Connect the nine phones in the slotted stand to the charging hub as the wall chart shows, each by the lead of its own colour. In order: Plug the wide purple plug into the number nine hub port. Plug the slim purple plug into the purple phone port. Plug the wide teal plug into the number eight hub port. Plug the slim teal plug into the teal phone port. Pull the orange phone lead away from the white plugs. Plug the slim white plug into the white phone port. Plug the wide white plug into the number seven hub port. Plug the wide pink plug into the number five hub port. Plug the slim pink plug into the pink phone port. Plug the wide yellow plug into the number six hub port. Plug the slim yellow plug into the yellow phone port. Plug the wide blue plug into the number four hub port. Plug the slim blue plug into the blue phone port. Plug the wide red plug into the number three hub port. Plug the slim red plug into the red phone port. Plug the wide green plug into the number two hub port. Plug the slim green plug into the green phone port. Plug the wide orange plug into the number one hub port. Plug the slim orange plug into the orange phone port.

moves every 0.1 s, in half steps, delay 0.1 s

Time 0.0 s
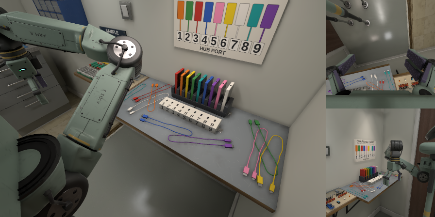C541 R384580364500600500440500580120e470545356

hold
R500500498
R499496492498500502500
R497488480495500505500e502510504
R498482466489502507500e503518508
R498474452485502510500e505524509
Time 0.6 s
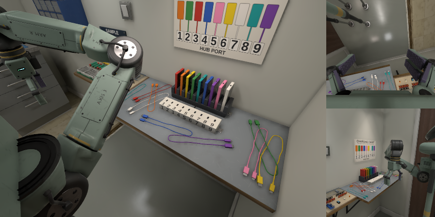C541 R384579362498600498440500580120e471546356

R501466441482502514500e505532511
R509456430478502515500e508540513
R520450423476500515500e508546515
R532444417472498516500e508550515
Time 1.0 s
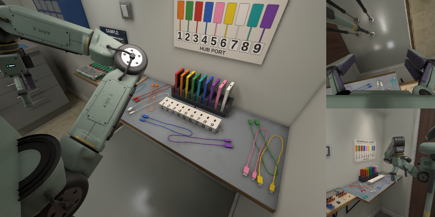C541 R384572350488598486441505581120e472552358

R549440413470498516500e508560515
R568440415470498514500e506566515
R586438415467498512500e506568513
R605434408465498508500e503560510
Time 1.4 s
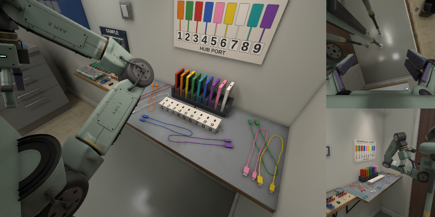C541 R394559332477592467439513578120e474564361

R623432404464498501500e499550508
R639432402463498491500e495534507
R652440408465496482500e489524507
R663454421471492477500e489522507
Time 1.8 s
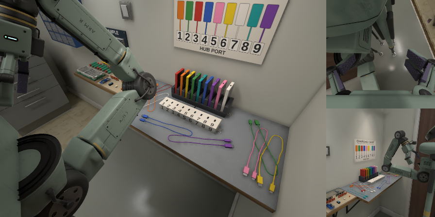C541 R419545312474580446439530574120e475574363

R675474434479490474500e489524507
R675496446490488471500e485516508
R667522449504486469500e470504514
R629546451525484471500e450478520
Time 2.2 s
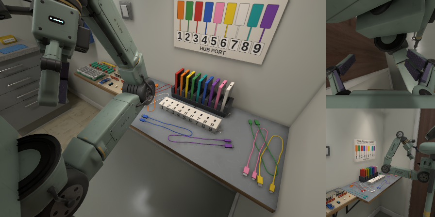C541 R456539297489575435443549566120e474578364

R587570455541484475500e422448524
R552582465548488484500e406436524
R532588482547490492500e401430515
R522588495544492498500e408432506
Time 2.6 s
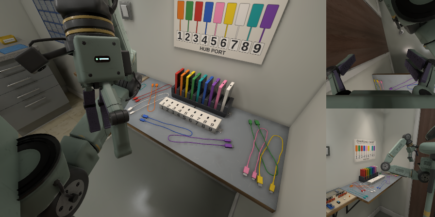C541 R476552287507590456444540573120e461570368

R513584508541494503500e419438498
R508578517535496506500e429446493
R503568520529496506500e440456491
R497554521523498507500e452462490
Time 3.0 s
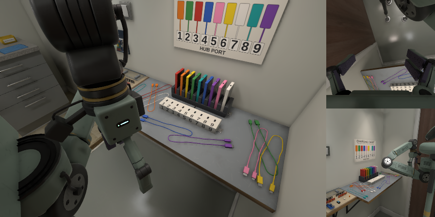C541 R480571288506599485441515579120e444557368

R494542519517500506500e462470489
R494530515513500506500e471480496
R497518508e485490496
hold
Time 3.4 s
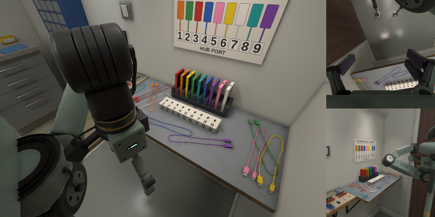C541 R479580292500600499440501580120e436550366

hold
R500500500
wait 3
R499500496498498500500
R501502490494496501500
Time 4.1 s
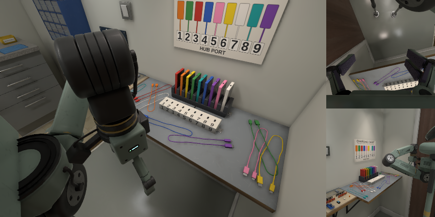C541 R479581293500600500440500580120e435550366

R502504486490494501500e490498499
R503504479486492504500e484496500
R503504475482488504500e484498498
R504504471478486503500e482506500
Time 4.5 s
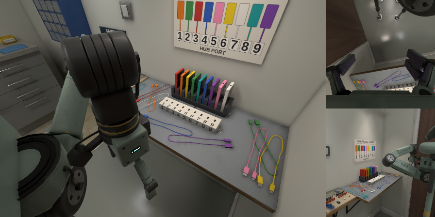C541 R479582290499600493437505577120e434550366

R508502467476484503500e478504501
R511500460472482504500e474500499
R515496458468478504500e474502499
R519492457464474505500e470506500
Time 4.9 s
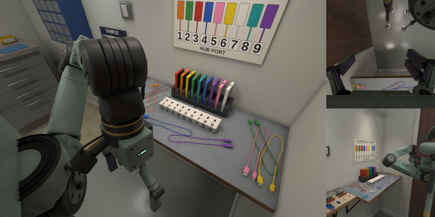C541 R481582282498597476428515567120e429550365

R527486456460470505500e466506498
R535480455458466505500e466506498
R541474461456462506500e461506497
R550468467452458504500e457510495
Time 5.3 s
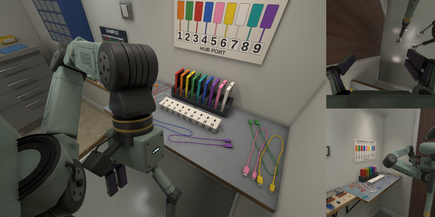C541 R486580273502587450414527544120e423550365

R561460476448454505500e453508494
R569454489448450505500e454506490
R581448504446444505500e450508490
R590444525444440505500e450508488
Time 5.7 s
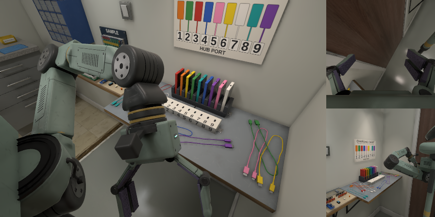C541 R499572267520565426405532503120e414550363

R597442550442436505500e446508487
R600446576440430504500e443510483
R598450603440426504500e443510481
R591454630436424506500e447506478
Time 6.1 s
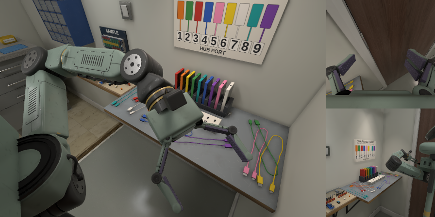C541 R519560277553534423416517449120e404551360

R581456649427422509500e453504478
R571460648413426517500e468502484
R556468626406438524500e489500493
R544482595408454526500
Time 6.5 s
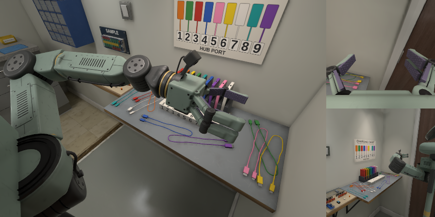C541 R537550306588506452455472415120e395552356

R538494576408460526500e513498506
R535512568407464528500e517496508
R530532565408464534500e519496508
R524546560410464536500e519496508
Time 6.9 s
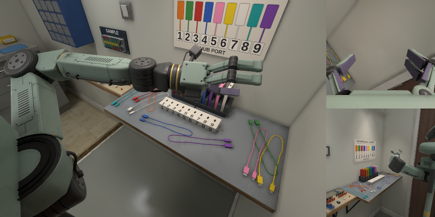C541 R545549324598502478490417446120e397551357

R514560549414464537500e519496508
R508570543414464539500e519498510
R502578534416464541500e526502511
R497586525419462546500e532508516
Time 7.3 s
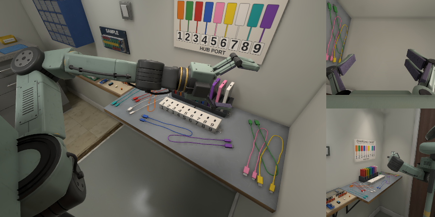C541 R549561335598522497522403510120e402550359

R491590509424462552500e543514523
R483590490427464558500e552520528
R470586468433470561500e558526527
R457580447438478564500e562528524
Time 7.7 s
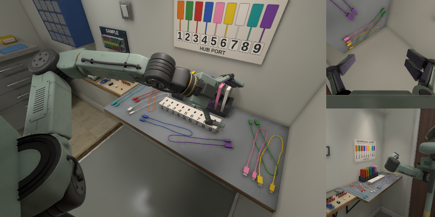C541 R547580337583556500541439568120e410554364

R445566430442486568500e563528522
R431550420446494569500e565526518
R421534415452500571500e565528516
R418514422460504570500e564526514
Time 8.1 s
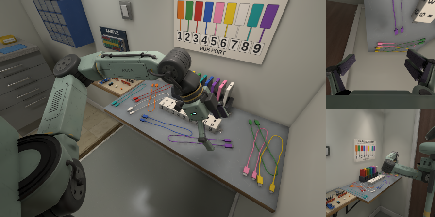C541 R533596321543586473547504588120e426563369

R417498436466504569500e564524510
R431488468480496563500e557514505
R457488508497480557500e547504502
R487492542512464545500e534488498
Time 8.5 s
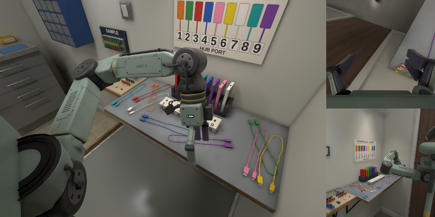C541 R518596311505589455537540584120e434566371

R510498565524454529500e520482496
R522500576531448518500e509478495
R523500574532448512500e505474493
R523496574529450508500e503474494
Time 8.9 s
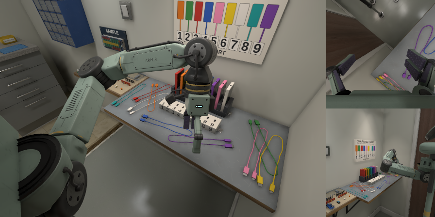C541 R518595322495594467498533594120e439563370

R521494568527454505500e501478494
R516494564527458503500e499480494
R513492557524464501500e499482494
R510490549520468499500e499486496
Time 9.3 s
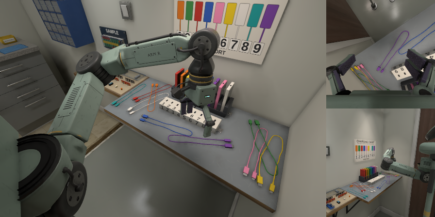C541 R522594337498599485464513592120e440559369

R507490541516472500500e499486496
R504492534512476500500e499488496
R503494526510482499500e500494498
R502496518508488499500
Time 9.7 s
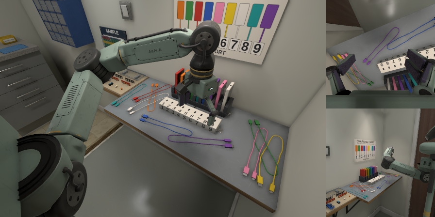C541 R524592346499600496444503583120e440556368

R501498510
hold
hold
hold
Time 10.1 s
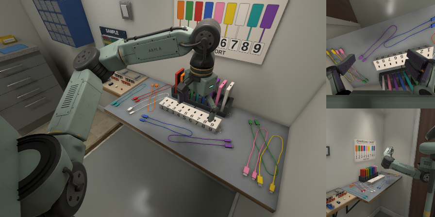C541 R524591349500600500440500580120e440555368

B503500504
B511501517
B522502534
B533503550
B539504559
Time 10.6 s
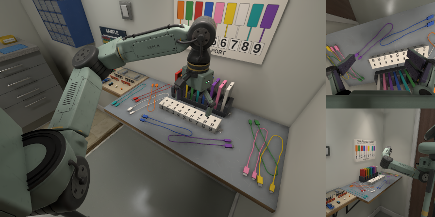C541 R522591358500600500436500577120e437555373

B540505561
B536504556
B529503545
B518502529
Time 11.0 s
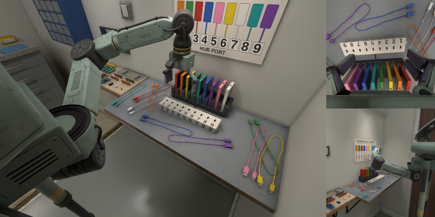C541 R513591391500600500424500565120e426555391

B507501512
R500498498
hold
hold
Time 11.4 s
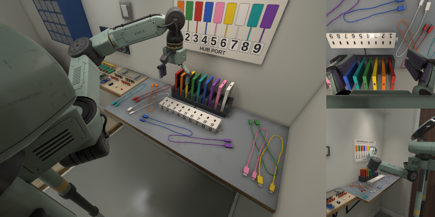C541 R509591401500600499421500561120e422555396

hold
hold
R502500498500500500460
R515500488500500500460
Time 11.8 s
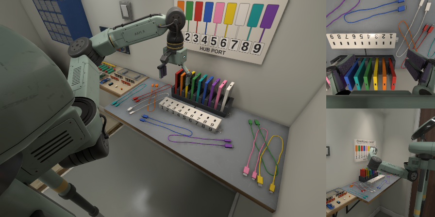C541 R509591400500600500421500561120e422555396

R529500476500500500460
R546500464500498500460
R555500457500498500460
R553500459500500500460e551486502
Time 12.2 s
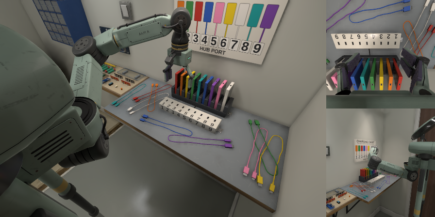C541 R515591396500600500420500560097e428554396

R544500466500500500460e542484499
R531500476500500500460
R522498483500500498460
R509500493500500498461
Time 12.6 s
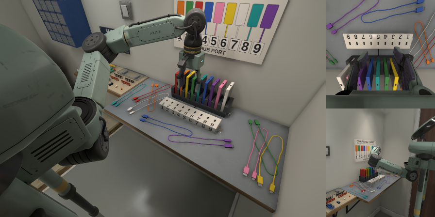C541 R524591388499600500420500560060e437551397

R502500498
R500500500
hold
hold
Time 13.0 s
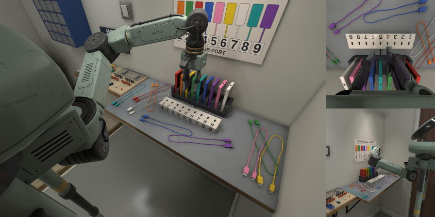C541 R526591387500600500420500560024e438552397

hold
hold
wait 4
R510504485500508500500
R524510465500520500500
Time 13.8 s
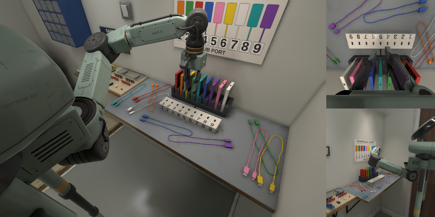C541 R526591387500600500420500561022e438552397

R539516443500532500500
R551522425500542500500e563506500
R559526412500550500500e578508496
R563528405500554500528e588510491
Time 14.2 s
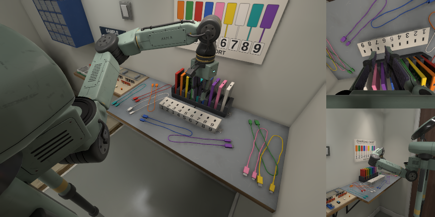C541 R535595374500600500439500579022e448553397

R564530403500556500500e593518488
R563532407500554500500e593516482
R558534414500552500500e584516479
R551536425500546498500
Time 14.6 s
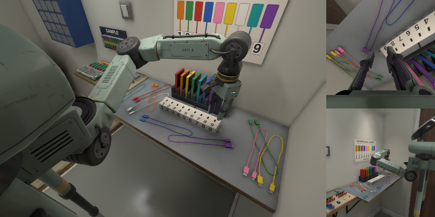C541 R548602353499600500475499597037e467556394

R539540443500540498500
R527542460500534498500
R519548473498530498500
R512550482498526500500
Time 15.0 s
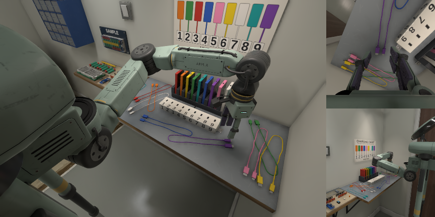C541 R556611342500600501505499600050e481561390

R505542491500520500500e508520501
R501528496500514500500e500508502
R500512500500506498500e498506502
Re498506502
